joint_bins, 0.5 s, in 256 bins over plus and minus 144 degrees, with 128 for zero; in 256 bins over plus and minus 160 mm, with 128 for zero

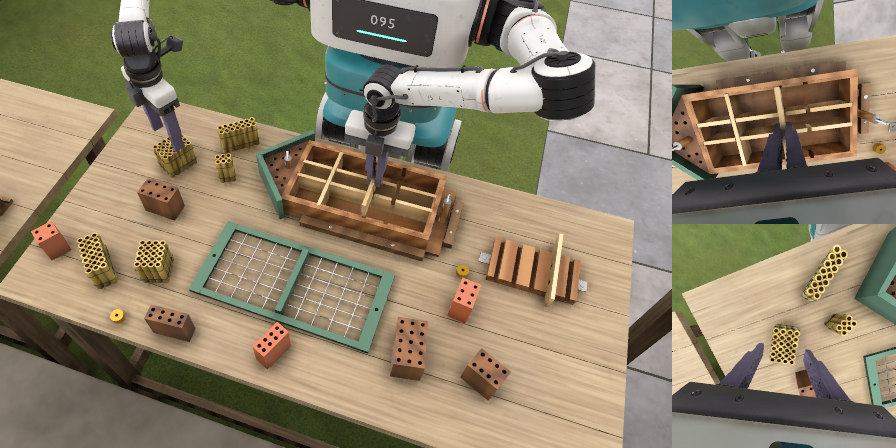R joints 105 91 -103 119 -89 92 -124, 338 -427 104, 0 0 -100, 47 88 0, 74. L joints 112 19 -111 126 99 -67 102, 295 46 87, 1 0 -100, 0 100 0, 7. Torso joints 389. Base. Camera 1034 201 1029, -53 -17 -83, -32 95 1

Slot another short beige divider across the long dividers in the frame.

128 128 128 128 128 128 128 147 128 128 128 128 128 128 128 0 128 128 128 128
